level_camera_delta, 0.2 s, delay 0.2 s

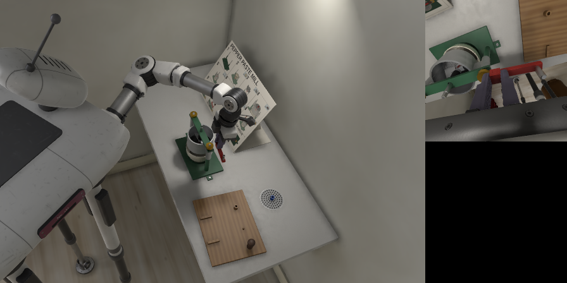R 121 1075 825, -13 99 -4, 28 0 -96, 16. Camera 1304, 7 79 61, 100 -9 0

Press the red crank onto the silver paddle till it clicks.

R449467583500490500484
